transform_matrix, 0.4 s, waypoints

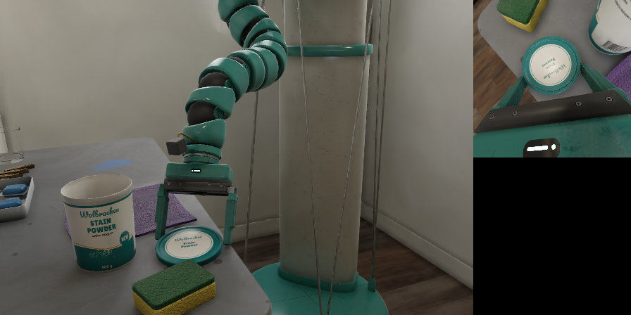R 668 -21 16, 53 13 -84, 24 -97 0, 107. Camera 1217 326 355, -86 -41 -30, -42 91 -3
matrix: 0.813 0.240 0.531 0.668 0.201 -0.971 0.131 -0.021 0.547 0.000 -0.837 0.016; gripper: 0.107

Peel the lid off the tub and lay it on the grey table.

matrix: 0.813 0.240 0.530 0.668 0.202 -0.971 0.130 -0.021 0.546 0.001 -0.838 0.016; gripper: 0.110
